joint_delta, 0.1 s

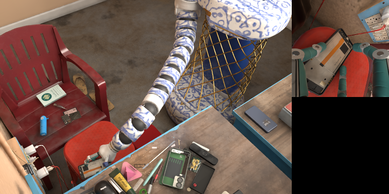R joints -48 28 9 2 -33 -21 114, 1008 215 493, 70 -18 -69, 9 -94 34, 67, tips 0 -42 146, 33 19 146, -34 28 146. Torso joints 37. Camera 1216 909 1836, -38 -52 -77, -82 58 2

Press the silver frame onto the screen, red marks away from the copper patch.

R522501482493474501534485t500502500i500500500m502491500 T499
